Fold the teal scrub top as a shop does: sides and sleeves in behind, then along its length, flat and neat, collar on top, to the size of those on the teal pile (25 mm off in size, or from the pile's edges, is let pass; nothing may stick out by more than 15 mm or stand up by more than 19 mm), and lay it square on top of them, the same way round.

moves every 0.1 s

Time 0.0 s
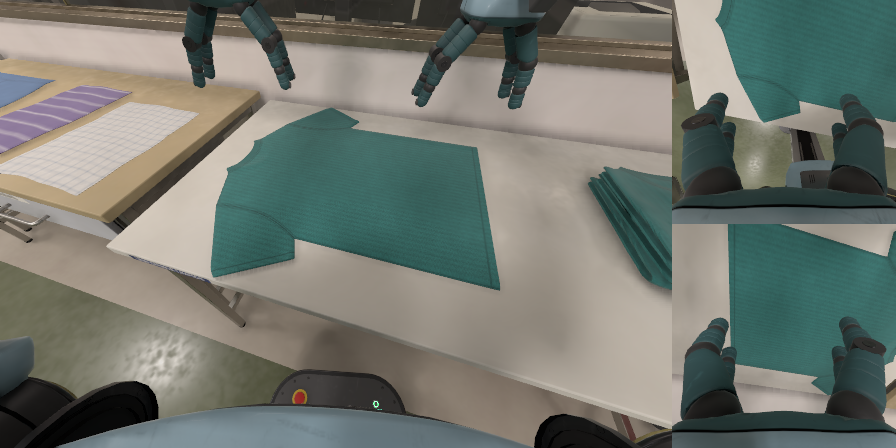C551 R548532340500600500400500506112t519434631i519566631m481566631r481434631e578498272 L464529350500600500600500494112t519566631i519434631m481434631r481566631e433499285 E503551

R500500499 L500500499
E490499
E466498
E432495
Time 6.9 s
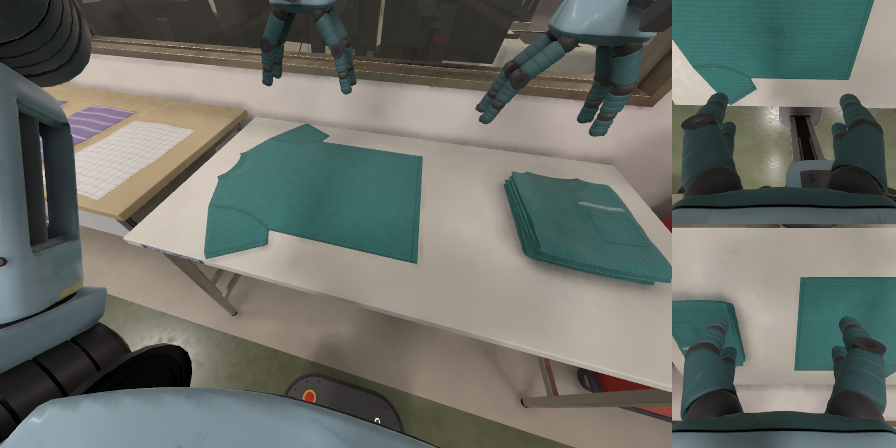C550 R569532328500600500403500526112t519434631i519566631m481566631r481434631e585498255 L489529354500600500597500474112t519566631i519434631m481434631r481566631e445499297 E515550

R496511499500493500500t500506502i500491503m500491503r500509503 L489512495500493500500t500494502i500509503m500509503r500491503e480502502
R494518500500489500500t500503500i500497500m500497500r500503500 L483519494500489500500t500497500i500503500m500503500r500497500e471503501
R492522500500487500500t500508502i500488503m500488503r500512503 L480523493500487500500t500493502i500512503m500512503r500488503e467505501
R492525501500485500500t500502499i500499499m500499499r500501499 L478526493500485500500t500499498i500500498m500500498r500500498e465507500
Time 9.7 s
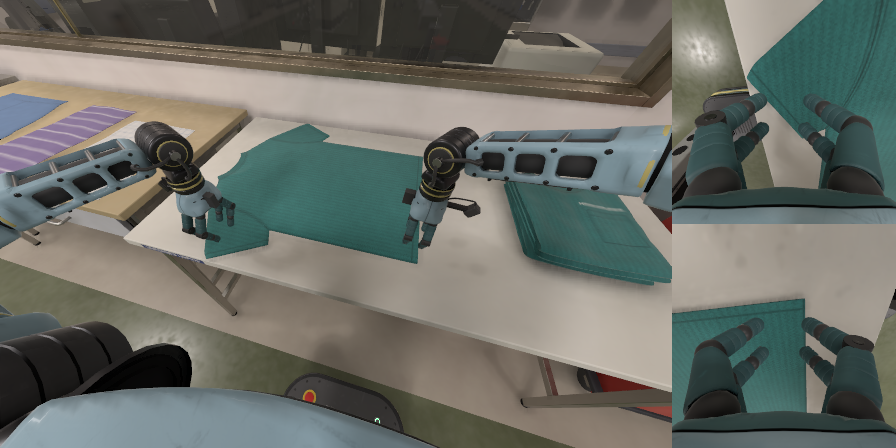C550 R548607332500600500465500406039t519472631i519527631m481527631r481473631e591524274 L425607337500600500535500594039t519528631i519473631m481473631r481526631e380549276 E515550

R495520500500488500500 L483520494500488500500
R497513500500492500500 L489514496i500499500m500499500
Lr500501500
hold
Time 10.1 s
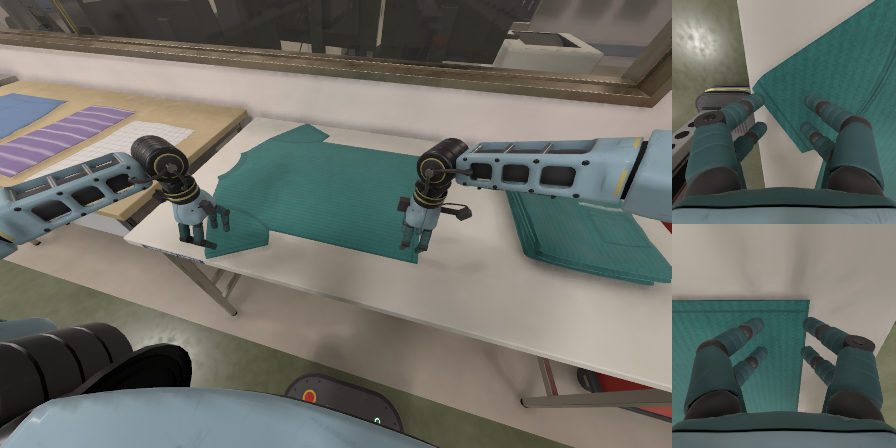C550 R547611332501600500474500404039t519472631i519527631m481527631r481473631e590527276 L422611336500600500527500596040t519528631i519472631m481472631r481528632e379552272 E515550

hold
L500499499
hold
R500500499
hold
R501500498 L501498498
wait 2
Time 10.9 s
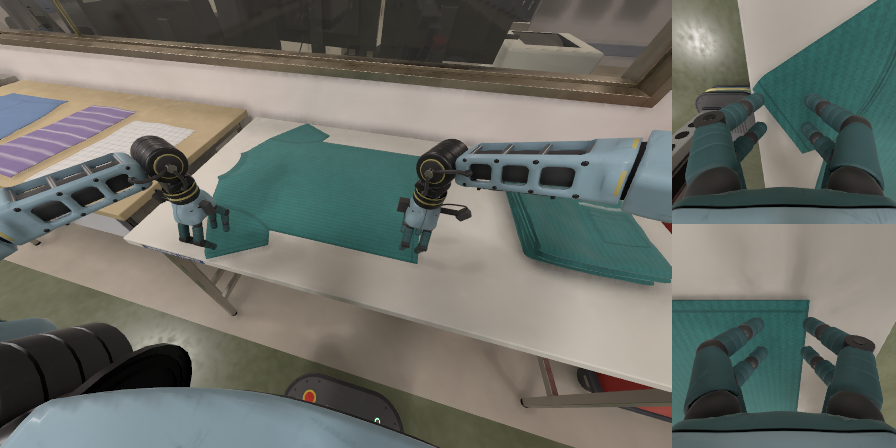C550 R547611332500600500474500404039t519472631i519527631m481527631r481473631e590527276 L422611336500600500527500596040t519528631i519472631m481472631r481528632e379552272 E515550

hold
hold
R500509498 L500509501
R500518497 L501518503
R500524497 L501523503
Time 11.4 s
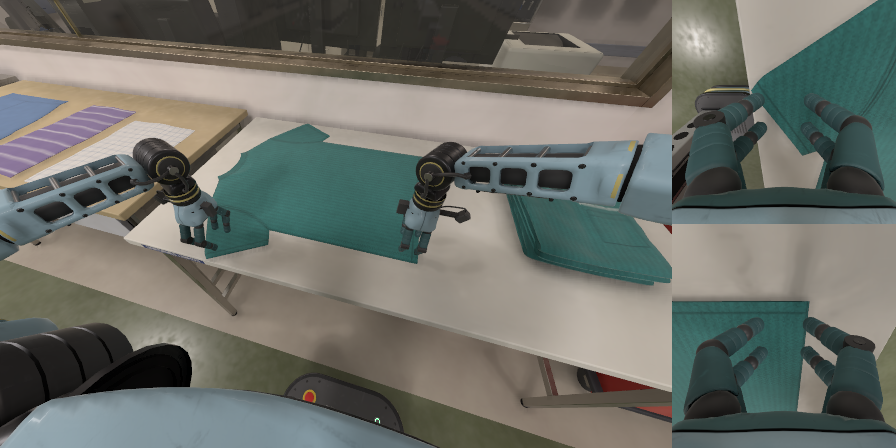C550 R547613332500600500474500404039t519472631i519527631m481527631r481473631e590528276 L422613336500600500527500596040t519528631i519472631m481472631r481528632e379552273 E515550

R500523498 L501522501
R500519498 L500518499
R501514498 L500514498
R501510499 L500509499
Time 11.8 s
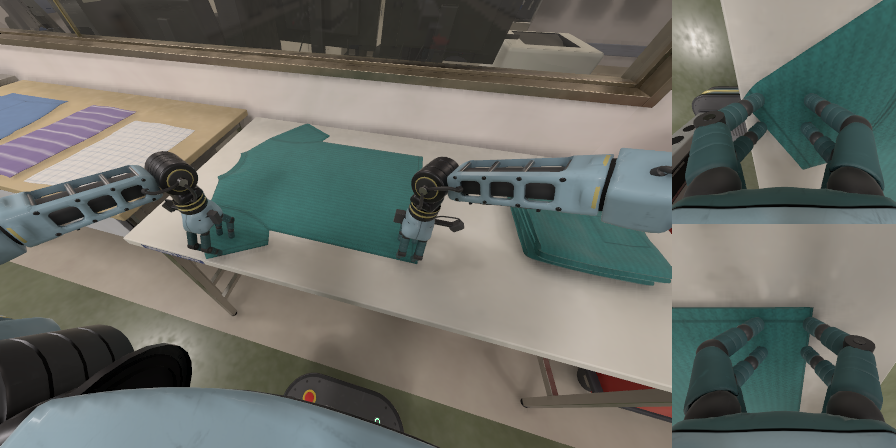C550 R546620332500600500474500404039t519472631i519527631m481527631r481473631e589531278 L422620337500600500527500596040t519528631i519472631m481472631r481528632e380551274 E515550

R501507499 L501506499
hold
hold
Rr500499501
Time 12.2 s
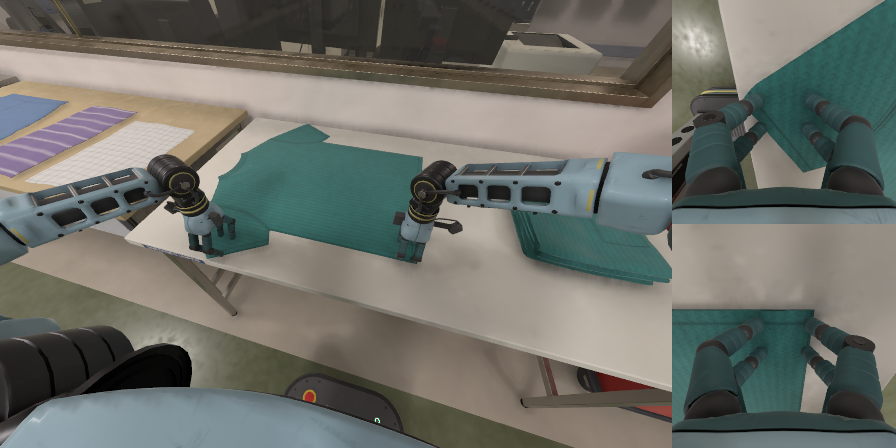C550 R546621332501600501474501404039t519472631i519528631m481528631r481473631e589532279 L422621337500600500527500596040t519528631i519472631m481472631r481528631e380551275 E515550

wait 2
R500502499t500503499i500495499m500495499r500504499 L501502499t500497499i500505499m500505499r500495499
R500501499t500511497i500485496m500485496r500515496 L501501499t500490497i500515496m500514496r500485496
Rt500520493i500471489m500471489r500529489 Lt500481494i500528490m500528490r500472490
Rt500528488i500461479m500461479r500540479 L500500499t500473489i500538480m500538481r500461480
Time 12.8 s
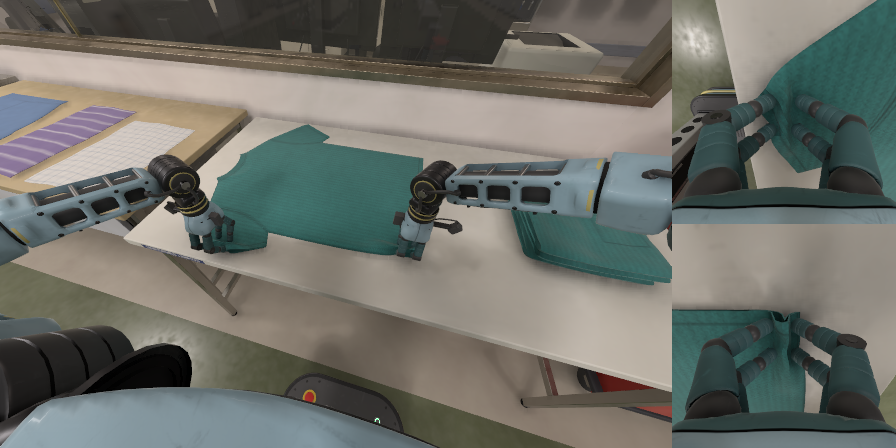C550 R546622332501600500474500404017t519482628i519515628m481515628r481484628e589532278 L422621337500600500527500596019t519519629i519484628m481484628r481516628e380551275 E515550

Rt500523490i500468482m500468482r500533481 Lt500476490i500533481m500533482r500466481
Rt500513496i500484492m500481491r500520490 Lt500487496i500517492m500519491r500480490
R501499499t500507500i500492498m500489497r500512496 Lt500493499i500509497m500512496r500488495
Rt500504500i500495500m500493499r500508498 Lt500496500i500506499m500508498r500492497
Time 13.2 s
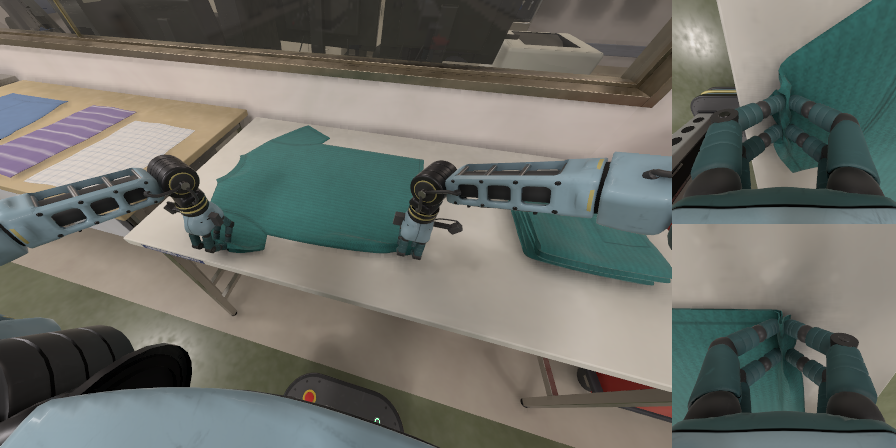C550 R546621332500600500474500404001t519489628i519507626m481508626r481491627e589532278 L422621337500600500527500596001t519511627i519494626m481492626r481508627e380551274 E515550

Rt500501501i500499501m500497500r500504500 Lt500499501i500501501m500503500r500496500
Rt500495502i500507503m500505502r500495502 Lt500505502i500493503m500495502r500504502
Rt500492503i500512505m500511504r500489504 Lt500508503i500487505m500489504r500511504
Rt500492502i500513504m500512504r500488503 Lt500509503i500486504m500488504r500512504
Rt500492502m500510503r500489503 Lt500507502i500491503
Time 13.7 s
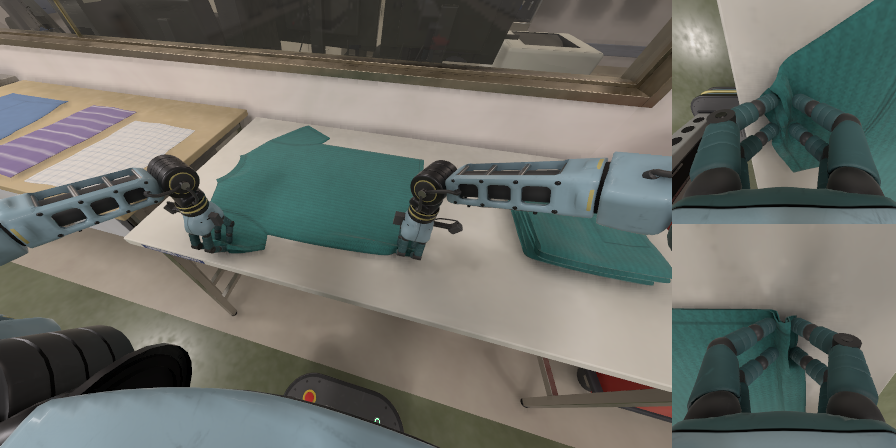C550 R546621332500600500474500404016t519483630i519516630m481516630r481485630e589532278 L422621337500600500527500596017t519517630i519484630m481484630r481516630e380551275 E515550

Rt500496502i500502501m500503501r500493502 Lt500503501i500497501m500498501r500504501
Rt500498501i500498500m500499500r500498501 Lt500501501
Rt500506499i500490497m500490497r500509498 Lt500497500i500504499m500504499r500496499
Rt500512495i500482493m500482493r500518493 Lt500493498i500510497m500510497r500489497
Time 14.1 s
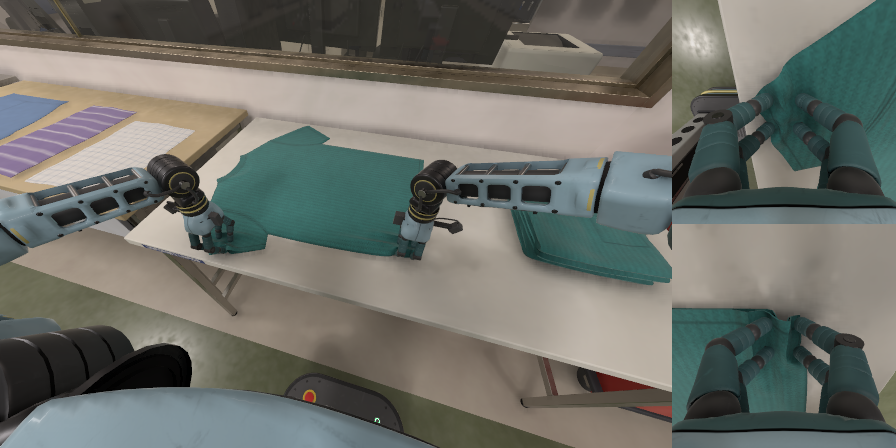C550 R546621332501600500474500404019t519481631i519517631m481517631r481482631e589532278 L422621337500600500527500596021t519519631i519482631m481482631r481518631e380551275 E515550

Rt500516494i500477490m500477490r500524490 Lt500489496i500517494m500516494r500483494
Rt500514494i500480490m500479490r500521490 Lt500484494i500523490m500522490r500477490
Rt500512495i500484492m500482491r500519491 Lt500486494i500521490m500521490r500479490
Rt500512495i500483491m500481490r500520490 Li500516492m500518491r500482491
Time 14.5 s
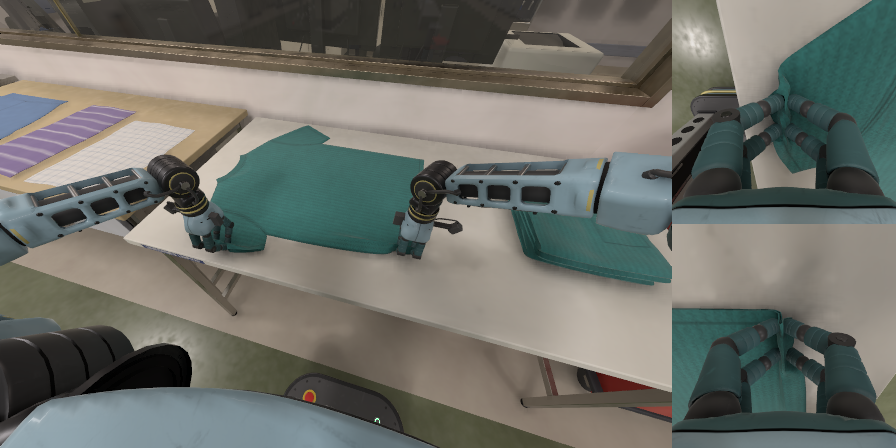C550 R546621332500600500474500404000t519490628i519506627m481508628r481491628e589532278 L422621337500600500527500596001t519510628i519493628m481491628r481508628e380551274 E515550

Rt500515493i500479488m500477487r500524486 Lt500487494i500519490m500521489r500479489
Rt500521489i500472481m500469479r500531479 Lt500483492i500523486m500526485r500475485
Rt500524486i500469476m500466474r500535474 Lt500480489i500528481m500530480r500470480
Rt500526484i500466472m500463470r500538470 Lt500474484i500535472m500537470r500463470
Ri500465471m500463469r500538468 Lt500473483i500536470m500538469r500462468
Rt500526483 Lm500538468
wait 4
R500498495 L500497496
R499496492 L499495492
R498494488 L498494488
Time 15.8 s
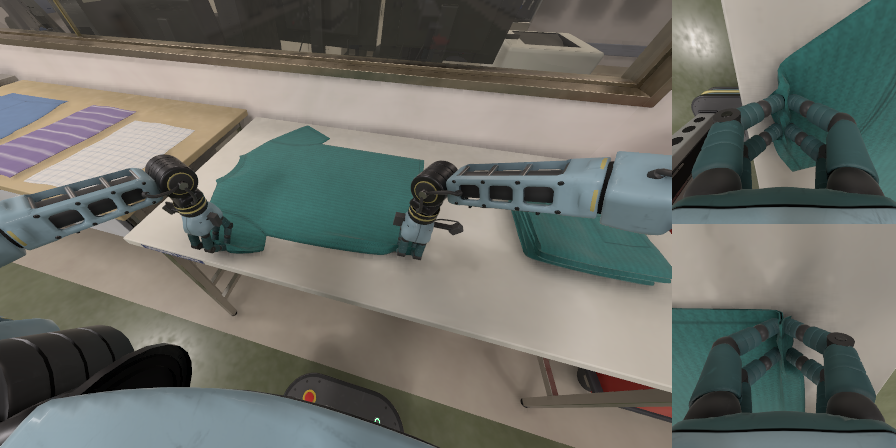C550 R546621330500600500474500404000t519491628i519505627m481508628r481491628e589531277 L421621336500600500527500596000t519510628i519493628m481492628r481507628e379552273 E515550

R497494486 L497494486
R496494483e503491495 L496494484
R496494482e503489494 L496494482
R496494480e503489494 L495493480
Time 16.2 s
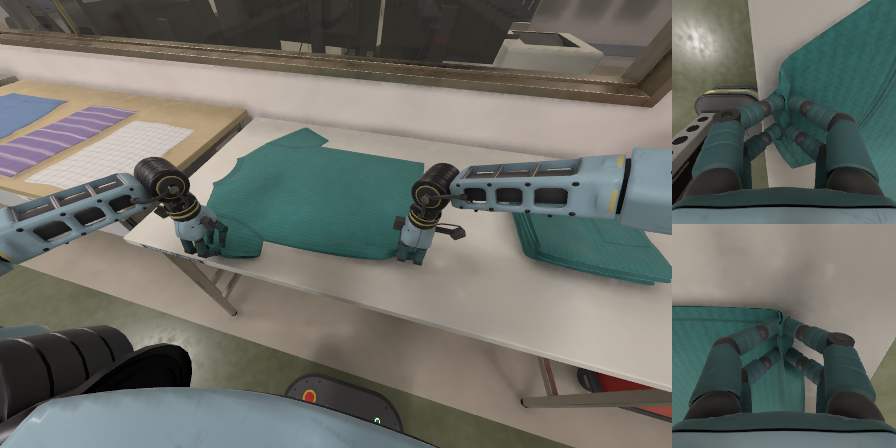C550 R545619326500600500474500404000t519491628i519505627m481508628r481491628e590528276 L420619331500600500527500596000t519510628i519493628m481492628r481507628e378554268 E515550

R495494479e504491494 L495493478
R495496478e504491494 L495495477
R495497477 L495497477
R495499476r500539468 L494499476
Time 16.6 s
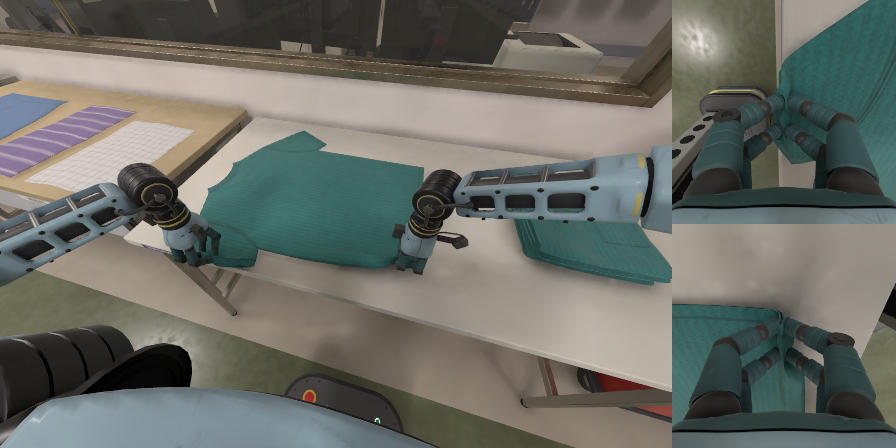C550 R543618319501600500474500404000t519491628i519506627m481508628r481491628e592525274 L418617324500600500527500596000t519510628i519493628m481492628r481507628e377558261 E515550

R494499475 L494499476
R494499475 L494500475
R494500475 L494499475
R494500475 L494500475
